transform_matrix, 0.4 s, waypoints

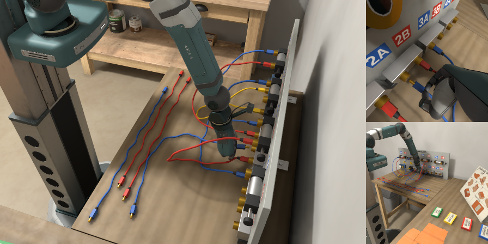R 650 -24 52, 22 58 -78, 9 -81 -58, 0, tips 18 35 107, 19 50 108, 6 45 62. Base. Camera 694 -741 874, -21 67 -71, 95 30 0
matrix: 0.972 0.088 0.218 0.650 -0.058 -0.811 0.582 -0.024 0.228 -0.579 -0.783 0.052; gripper: 0.000; thumb: 0.018 0.035 0.107; index: 0.019 0.050 0.108; middle: 0.006 0.045 0.062
base: 0.000 0.000 0.000

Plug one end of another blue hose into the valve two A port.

matrix: 0.973 0.092 0.213 0.654 -0.052 -0.810 0.585 -0.023 0.226 -0.580 -0.783 0.051; thumb: 0.022 0.060 0.089; index: 0.025 0.027 0.087
